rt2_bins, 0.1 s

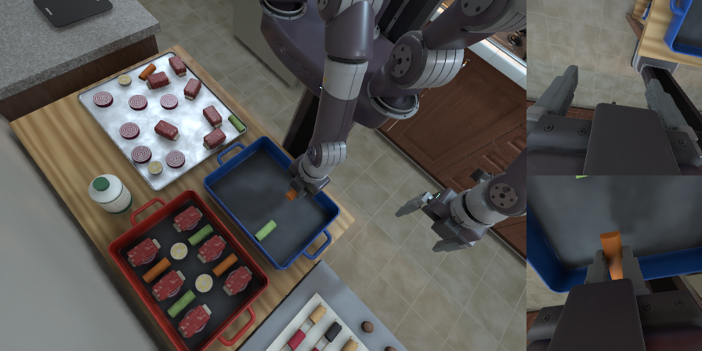R 298 185 86, 0 -2 -100, 0 -100 2, 23. L 216 446 231, 0 0 -100, 1 -100 0, 94. Base. Camera 638 256 774, -38 -21 -90, -72 67 15

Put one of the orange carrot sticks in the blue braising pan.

0 126 131 114 128 128 128 203 128 128 128 128 128 128 0 128 128 128
